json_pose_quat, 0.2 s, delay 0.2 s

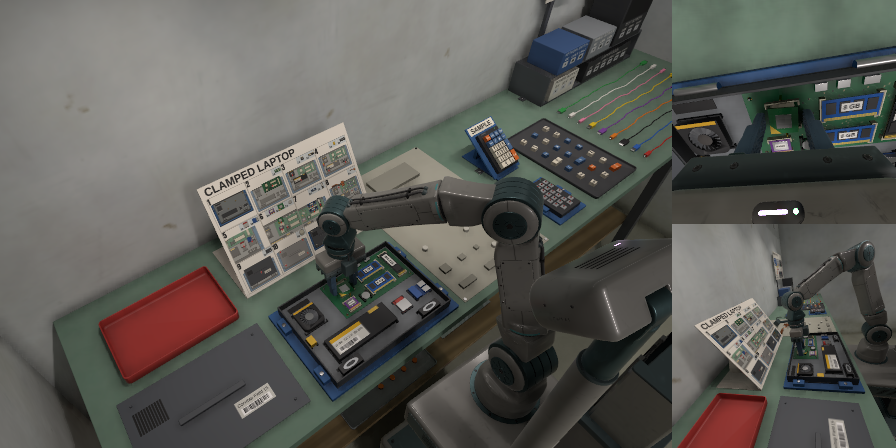R 434 218 40, -10 1 -100, -1 -100 -1, 47. Base. Camera -131 597 986, 58 -37 -73, -56 -83 -2
{"arm": {"position": [0.434, 0.218, 0.040], "rotation": [0.003, -0.999, 0.006, 0.049], "gripper": 0.047}, "base": [0.000, 0.000, 0.000]}

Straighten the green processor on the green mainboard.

{"arm": {"gripper": 0.001}}
